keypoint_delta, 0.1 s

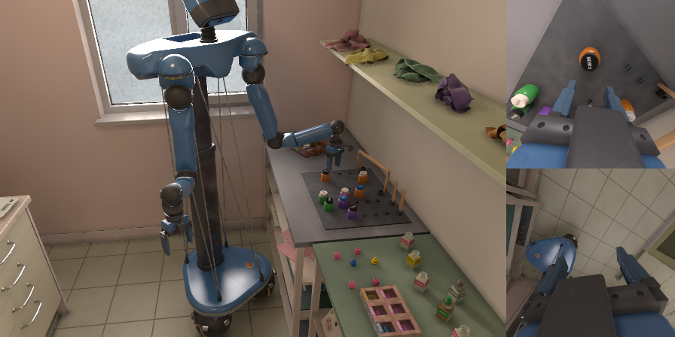R -306 955 1078, 0 100 -7, -70 -5 -71, 94. L 407 973 1704, 0 100 0, 79 0 61, 54. Base. Camera 1947, -1 50 87, 100 2 0

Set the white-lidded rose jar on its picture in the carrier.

R500500500 L511500448502501496497501503 B500500500
